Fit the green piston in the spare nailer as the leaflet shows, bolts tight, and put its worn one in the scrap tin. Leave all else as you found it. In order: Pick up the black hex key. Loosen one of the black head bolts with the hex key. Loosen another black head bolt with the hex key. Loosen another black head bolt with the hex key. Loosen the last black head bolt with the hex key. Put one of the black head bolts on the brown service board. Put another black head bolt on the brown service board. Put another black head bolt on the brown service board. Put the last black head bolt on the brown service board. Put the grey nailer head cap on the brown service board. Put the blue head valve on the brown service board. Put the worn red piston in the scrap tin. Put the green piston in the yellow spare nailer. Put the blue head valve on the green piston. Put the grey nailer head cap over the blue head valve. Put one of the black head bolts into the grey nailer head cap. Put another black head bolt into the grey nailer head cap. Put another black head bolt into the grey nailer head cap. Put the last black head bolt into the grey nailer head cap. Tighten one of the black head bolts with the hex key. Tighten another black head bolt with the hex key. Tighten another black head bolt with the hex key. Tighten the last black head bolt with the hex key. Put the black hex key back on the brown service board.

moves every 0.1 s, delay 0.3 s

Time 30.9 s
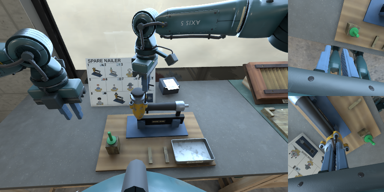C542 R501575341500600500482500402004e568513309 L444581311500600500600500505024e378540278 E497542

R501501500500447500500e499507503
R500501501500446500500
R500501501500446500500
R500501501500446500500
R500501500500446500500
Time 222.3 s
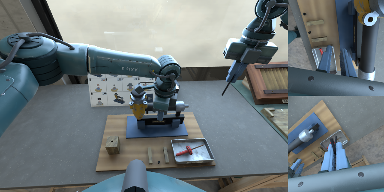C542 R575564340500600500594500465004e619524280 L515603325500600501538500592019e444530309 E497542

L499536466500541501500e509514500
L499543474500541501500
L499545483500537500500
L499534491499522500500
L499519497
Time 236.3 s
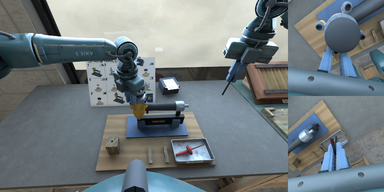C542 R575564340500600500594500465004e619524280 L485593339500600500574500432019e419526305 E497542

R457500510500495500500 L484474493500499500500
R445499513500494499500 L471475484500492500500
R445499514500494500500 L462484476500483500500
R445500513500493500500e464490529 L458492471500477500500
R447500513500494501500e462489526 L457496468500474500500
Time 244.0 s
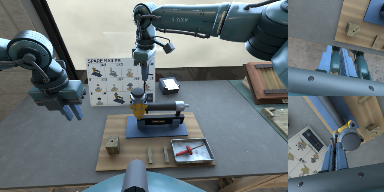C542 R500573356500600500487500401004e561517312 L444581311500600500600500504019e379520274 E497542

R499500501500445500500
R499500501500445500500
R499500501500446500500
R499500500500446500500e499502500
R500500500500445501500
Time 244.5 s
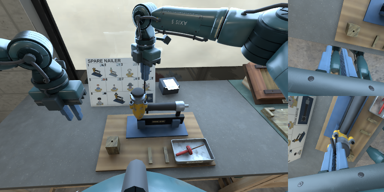C542 R500573356500600500577500436004e562521313 L444581311500600500600500504019e379520274 E497542

R499500500500445501500
R499500500500449500500
R499502500500468500500
R500503500
R500505500500498500500
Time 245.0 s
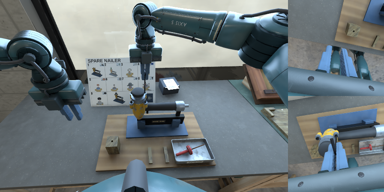C542 R500573356500600500595500531004e561523313 L444581311500600500600500504019e379520274 E497542

R500506500
R500504500
hold
hold
R501502500500523500500
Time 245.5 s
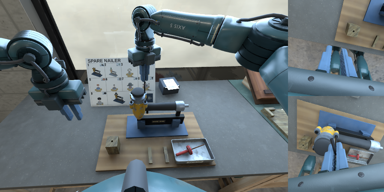C542 R500575356500600500587500549004e561524314 L444581311500600500600500504019e379520274 E497542

R501502500500546500500
R501502500500554499500
R501502500499555499500e499492498
R501502500499555500500
R501502499500556500500
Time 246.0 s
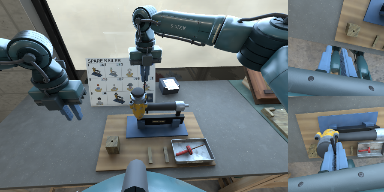C542 R500575356500600500600500509004e562524313 L444581311500600500600500504019e379520274 E497542

R500502499500556499500 L500500500
R500502500499555499500
R501502499499554500500
R501502499500555500500
R501502498500555500500
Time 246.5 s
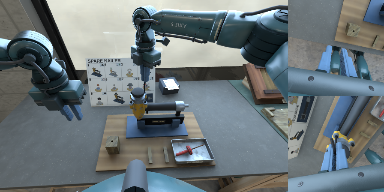C542 R500575356500600500560500420004e562521313 L444581311500600500600500504019e379520274 E497542

R500502499499555499500
R499502499499556499500e497492497
R499502499499555499500
R499502499500555499500
R500502499500555500500
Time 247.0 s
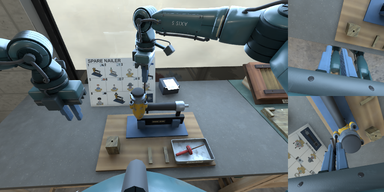C542 R501575356500600500464500407004e562518312 L444581311500600500600500504019e379520274 E497542

R500502499500555500500
R500502500499555500500
R499502500499555499500e494491497
R499502500499555499500
R499502500500556499500
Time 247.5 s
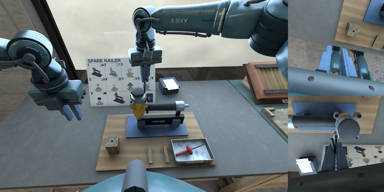C542 R500575355500600501402500482004e561514311 L444581311500600500600500504019e379520274 E497542

R499502500500556499500
R499502501499555499500
R500502501499554500500
R500502500500555500500
R500502500500551499500e493490495
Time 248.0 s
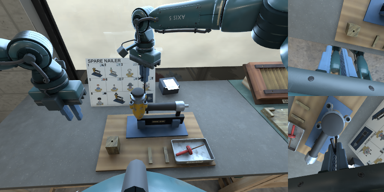C542 R500575356500600501433500574004e558510309 L444581311500600500600500504019e379520274 E497542

R500498501499532499500
R500494500499509500500
R500493499500480500500
R500496498501457500500
R500500500500447500500
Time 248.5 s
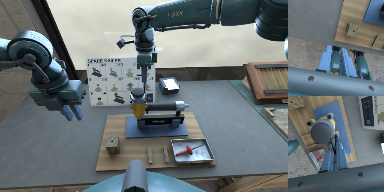C542 R500574356500600500504500600004e555506307 L444581311500600500600500504019e379520273 E497542

R501500500500446501500
R501500500500446501500
R501500500500446501500
R501500500500446501500
R501500499501446500500e504505502
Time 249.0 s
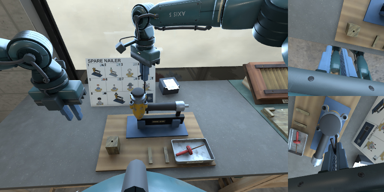C542 R500573355500600500430500571004e558509308 L444581311500600500600500504019e379520273 E497542

R500500499501446500500
R501500500500446501500
R501500501500445501500
R501500501500446501500
R500500501500445500500e500504501
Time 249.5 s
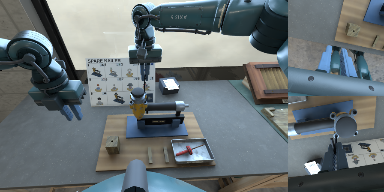C542 R500573355500600500402500478004e560513310 L444581311500600500600500504019e379520274 E497542

R500500501500445500500
R499500500501445500500
R501500501500446501500
R501500501500446501500
R500501501500446501500
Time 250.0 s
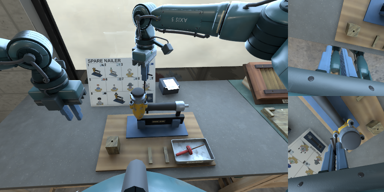C542 R500573356500600500467500405004e561516311 L444581311500600500600500504019e379520273 E497542

R499500501500445500500
R499500501500446500500
R499500500501446500500e499502501
R500500500500445501500
R499500500500445500500
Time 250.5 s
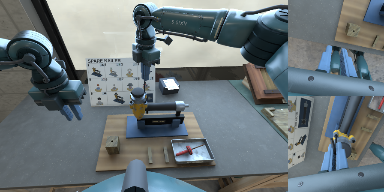C542 R500573356500600500570500429004e562521313 L444581311500600500600500504019e379520273 E497542

R499500501500446500500
R498500500500445500500
R500500500500449501500
R500501500500468501500
R500504500500489500500
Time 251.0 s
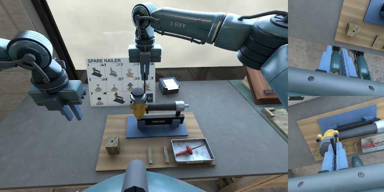C542 R500573356500600500597500522004e561524313 L444581311500600500600500504019e379520273 E497542

R499505499
R499506499
R500504500500500500500
hold
hold
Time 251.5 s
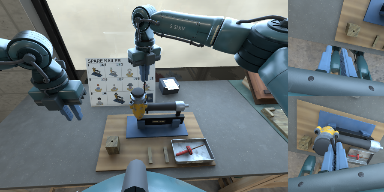C542 R500575356500600500587500549004e562525314 L444581311500600500600500504019e379520273 E497542

R501502500500523500500e501496499
R501502500500545500500
R502502501499554500500
R501502500499555499500
R501502500499556499500
R501502499500555499500
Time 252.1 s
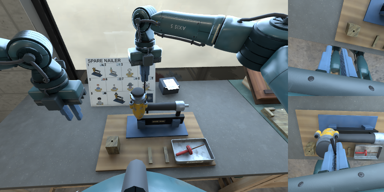C542 R500575356500600500600500510004e562523313 L444581311500600500600500504019e379520274 E497542

R501502499500555500500
R501502499499556500500e501492498
R501502499499555500500
R500502499499555499500
R500502499499555499500
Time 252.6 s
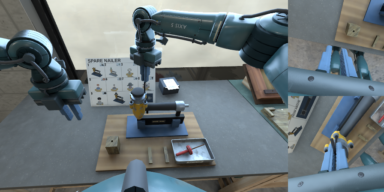C542 R500575356500600501568500427004e562522313 L444581311500600500600500504019e379520274 E497542

R500502499499555499500
R499502498500555499500
R499502499500555499500
R500502499499555500500
R500502499499555500500
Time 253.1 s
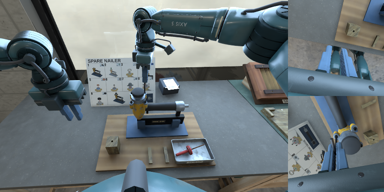C542 R501575356500600500464500407004e561518312 L444581311500600500600500504019e379520274 E497542

R499502499500555499500e497491497
R499502499500554499500
R499502500499555499500
R499502500499555500500
R500502500499555500500
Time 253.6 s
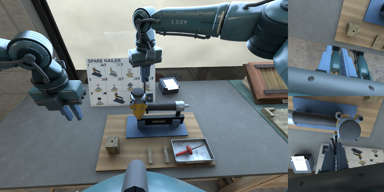C542 R500575355500600501402500482004e560514311 L444581311500600500600500504019e379520274 E497542

R499502500500554499500e494491496
R499502500499555499500
R499502501499555499500
R500502501499555500500
R499501500500551499500
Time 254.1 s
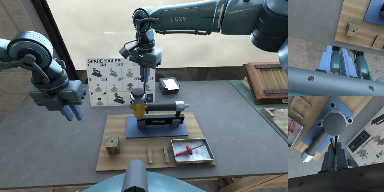C542 R500575356500600500432500574004e558510309 L444581311500600500600500504019e379520274 E497542

R500498500500532499500
R500494500500508500500
R501493499500480501500
R501496499500457501500
R500500500500447500500
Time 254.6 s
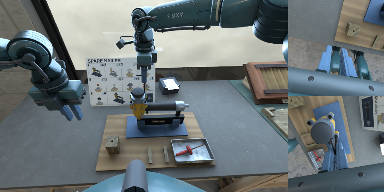C542 R500575356500600500504500600004e556507307 L444581311500600500600500504019e379520273 E497542

R500501500500446500500e502506503
R500500500500446500500
R501499500500445501500
R501500500500446501500
R502500499501446501500
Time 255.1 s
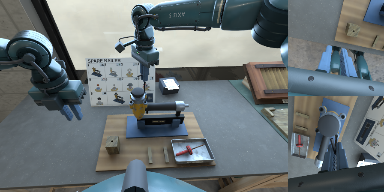C542 R500573355500600500438500578004e558509309 L444581311500600500600500504019e379520273 E497542

R501500499501445501500
R500500500500445500500
R500500501500445500500
R501500501500445501500e501504502
R502500501500446501500
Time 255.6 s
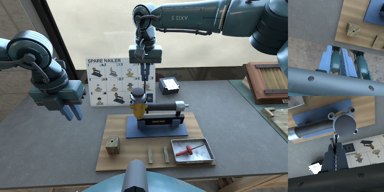C542 R500573355500600500402500478004e561515311 L444581311500600500600500504019e379520274 E497542

R501500500501446501500
R499500500501445500500
R499500501500445500500
R500500501500445500500
R499500501500446500500
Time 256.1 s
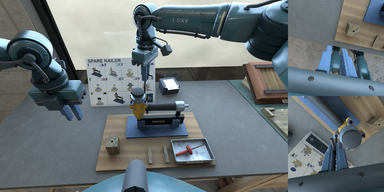C542 R501573356500600500458500409004e562517312 L444581311500600500600500504019e379520274 E497542

R499500501500446500500
R500500501500446501500
R500500501500445501500e501502500
R500500500500445500500
R499500500500446500500
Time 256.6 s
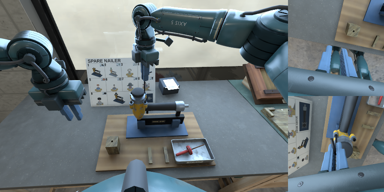C542 R500573356500600500563500422004e562522313 L444581311500600500600500504019e379520273 E497542

R498500500500446500500
R499500500500445501500
R500500500500449501500
R500502500500468500500
R499504500500488500500
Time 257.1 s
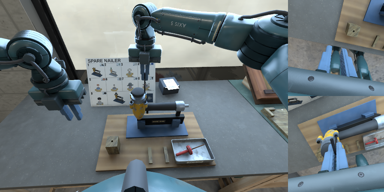C542 R500573356500600500600500503004e561523313 L444581311500600500600500504019e379520273 E497542

R499505500
R500506500
hold
hold
R501502500500522500500
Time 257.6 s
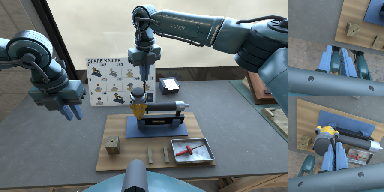C542 R500574356500600500587500550004e561525314 L444581311500600500600500504019e379520273 E497542

R501502500500544499500
R501502500500553499500e500494499
R501502500500554499500
R501502499500554500500
R501502500499554500500
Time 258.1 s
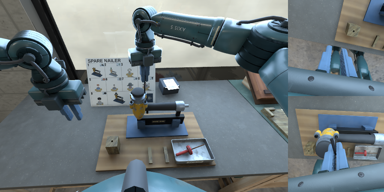C542 R500575356500600500599500511004e562524314 L444581311500600500600500504019e379520274 E497542

R501502500499554500500
R500502500499554499500
R500502499500553499500e499493498
R501502499500554500500
R501502499500554500500
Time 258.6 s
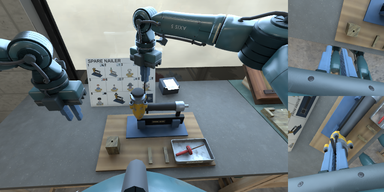C542 R500575356500600500571500429004e562523313 L444581311500600500600500504019e379521274 E497542

R500502499499553500500
R499502499499553499500
R499502498500553499500
R499502499500554499500e497492498
R500502499499553500500
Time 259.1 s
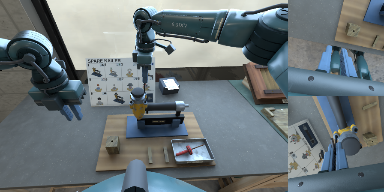C542 R501575356500600500470500404004e562519312 L444581311500600500600500504019e379520274 E497542

R500502500499553500500
R499502499500554499500
R499502499500554499500
R499502499500553499500
R499502500499554500500e495491497
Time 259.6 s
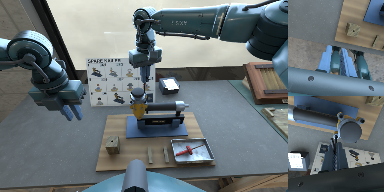C542 R500575355500600500404500472004e561515311 L444581311500600500600500504019e379520274 E497542

R499502500499552500500
R500502501499538500500
R500502500500522499500
R500502500500511499500
hold
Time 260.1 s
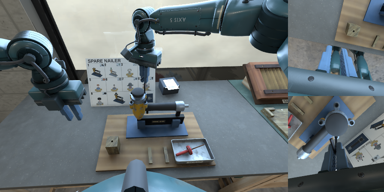C542 R500575355500600500417500556004e559512310 L444581311500600500600500504019e379520274 E497542

hold
R501502500499495500500
R501501499500489500500
R501498500500491500500
R501495500
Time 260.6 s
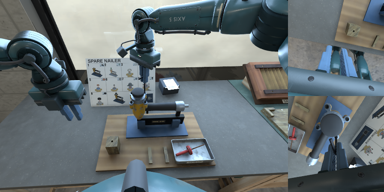C542 R500575356500600501429500571004e559511310 L444581311500600500600500504019e379520274 E497542

R500492500
R500492500500496500500
R501494498500477500500
R504496497500457500500
R506497494500447500500
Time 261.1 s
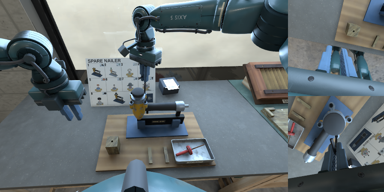C542 R500573355500600500422500562004e559511309 L444581311500600500600500504019e379520273 E497542

R508498490500445501500
R508498485500445501500
R506498482500445500500e516500497
R502497480500445500500e513499497
R497497478500445501500e509501499
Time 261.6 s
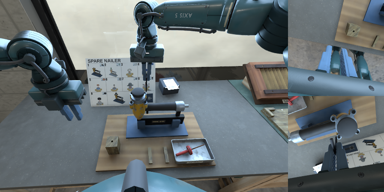C542 R503571352500600500401500483004e566513310 L444581311500600500600500504019e379520273 E497542

R491497479500445501500
R485497482500445500500
R480497487500445500500
R477498492500444500500
R478498499500445501500
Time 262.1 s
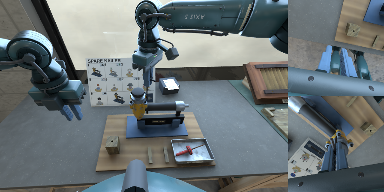C542 R501570341500600500463500407004e569514309 L444581311500600500600500504019e379520273 E497542

R480498502500445501500
R484498506500445501500e482505503
R486499507500446500500
R491499506500451500500
R495499503501459500500
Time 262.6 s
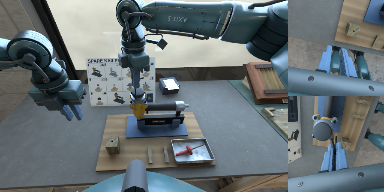C542 R491568339500600500553500415004e561518312 L444581311500600500600500504019e379520273 E497542

R498500501501470501500
R498500501500481500500
R499500501500491500500
R500500501500496500500
hold
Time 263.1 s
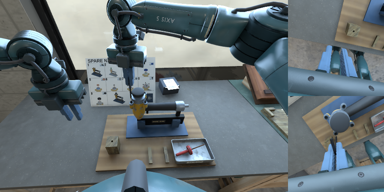C542 R486568341500600500599500483004e555520313 L444581311500600500600500504019e379520274 E497542

hold
hold
R499509499500480500500
R498518499500464500500
R499515500500473500500
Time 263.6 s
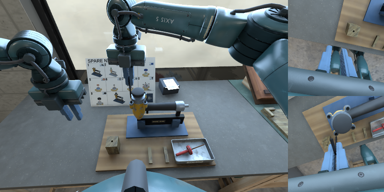C542 R486568341500600500599500489004e555521313 L444581311500600500600500504019e379520273 E497542

R500507500
R500505500
R500506500500500500500
hold
hold
